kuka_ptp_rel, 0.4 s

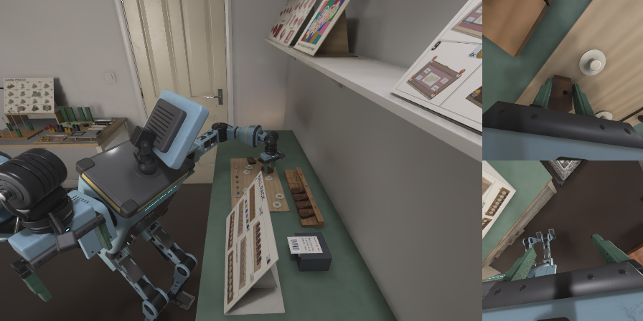R joints 33 136 30 91 140 -109 23, 376 -381 385, 0 0 -100, 0 -100 0, 110. L joints 107 96 -73 91 -89 91 -36, 377 641 27, -1 1 -100, -53 -85 0, 38. Torso joints 309. Base. Camera 794 -489 793, -41 76 -51, 88 47 0

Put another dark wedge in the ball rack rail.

R: PTP_REL {A1 -0.21, A2 0.10, A3 0.02, A4 -0.14, A5 0.00, A6 0.07, A7 -0.07}
L: PTP_REL {A1 2.86, A2 -5.98, A3 7.29, A4 -4.13, A5 -2.38, A6 10.07, A7 9.66}
L: GRIP(28.5)
